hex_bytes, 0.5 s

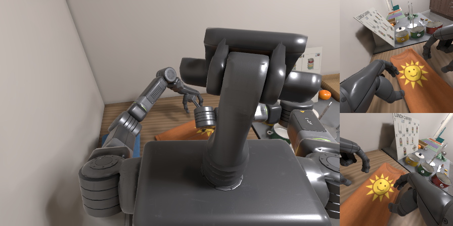R 151 663 589, -16 95 27, 86 0 50, 46, tips 15 17 124, 24 77 125, 6 78 125, -10 40 66, -21 39 60. L 89 663 712, 12 95 -29, -92 0 -40, 46, tips 15 -16 124, 23 -77 125, 6 -78 126, -10 -40 66, -22 -39 60. Base. Camera 764, -3 69 72, 100 4 0

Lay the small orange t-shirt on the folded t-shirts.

7E38127F080480B80185B8008008008008008008008008008008008008008008008227EC7FF7FB7F67FF8578008008008008008008008008008008008008008008007F97ED800
